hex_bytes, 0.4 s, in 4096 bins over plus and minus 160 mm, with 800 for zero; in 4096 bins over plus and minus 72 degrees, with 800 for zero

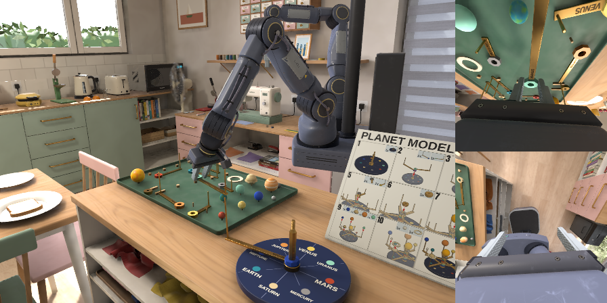R 207 69 1635, 0 100 0, 46 0 89, 110. L -104 401 1052, -30 85 43, -81 0 -58, 29. Base. Camera 1317, -1 29 96, 100 3 0

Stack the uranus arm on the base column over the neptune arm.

800800800800800800000C1B8BB4257377FD6B4FFF800800800
